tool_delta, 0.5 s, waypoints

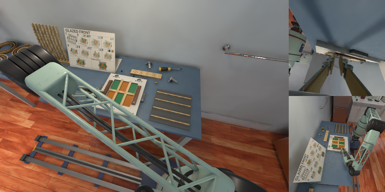R -310 669 478, 94 32 8, -11 6 99, 19. Base. Camera 1581, 0 82 57, 100 0 0

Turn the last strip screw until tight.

R500499499498500507500 B500500500
